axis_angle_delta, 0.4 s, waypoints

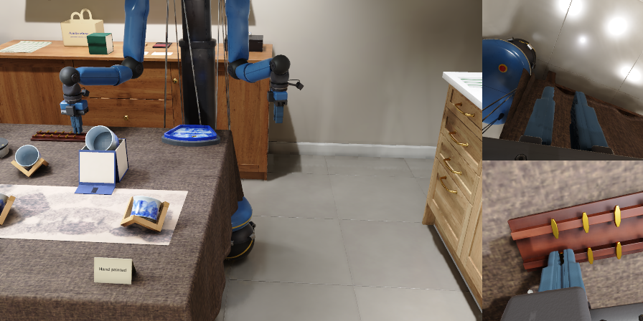R 410 -415 811, 0 0 -100, 0 -100 0, 5. L 331 399 858, 0 0 -100, 98 21 0, 22. Base. Camera 2149 398 1515, -90 -7 -42, -8 100 0

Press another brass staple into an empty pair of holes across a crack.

right position: -0.1 0.9 2.0; rotation: 0.01 0.02 1.00 0.8; gripper: 0.0
base: 0.0 0.0 0.0
